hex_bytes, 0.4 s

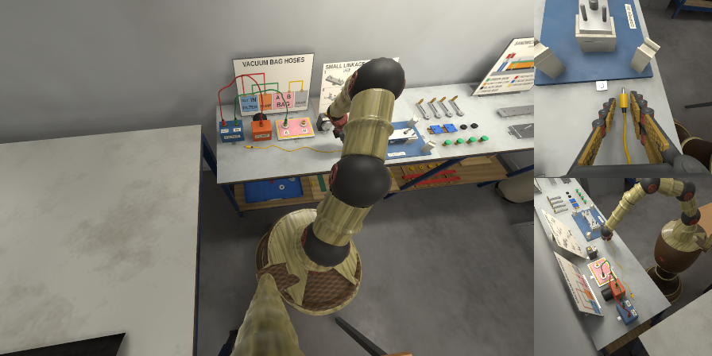R 463 839 576, 53 83 -15, 1 -18 -98, 29. Camera 866, 0 91 42, 100 0 0

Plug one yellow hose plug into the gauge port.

7FC8037F67F37FF7F7FF0
